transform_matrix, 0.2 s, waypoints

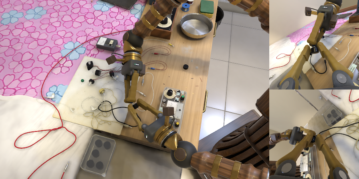R 544 -355 108, 50 80 -33, 18 -47 -87, 9. L 539 -321 103, 17 -98 -12, -98 -16 -11, 21. Camera 703 -27 731, -26 -47 -84, -88 48 0
right matrix: 0.851 0.176 0.495 0.544 -0.370 -0.468 0.802 -0.355 0.373 -0.866 -0.333 0.108; gripper: 0.009
left matrix: -0.085 -0.982 0.171 0.539 -0.140 -0.158 -0.977 -0.321 0.987 -0.107 -0.123 0.103; gripper: 0.021

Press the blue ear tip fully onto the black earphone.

right matrix: 0.852 0.176 0.492 0.543 -0.368 -0.467 0.804 -0.347 0.371 -0.867 -0.334 0.104; gripper: 0.007
left matrix: -0.086 -0.982 0.171 0.539 -0.138 -0.158 -0.978 -0.322 0.987 -0.107 -0.121 0.104; gripper: 0.009
